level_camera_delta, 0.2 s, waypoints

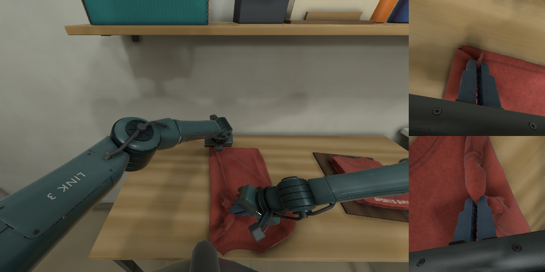R 95 476 236, -46 85 26, -79 -53 31, 4. L 55 485 537, -1 87 50, 100 1 1, 4. Base. Head 0 38. Camera 1319, 0 62 79, 100 0 0

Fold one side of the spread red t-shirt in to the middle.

R504498503489505512503 L501501500500500500502 B500500500
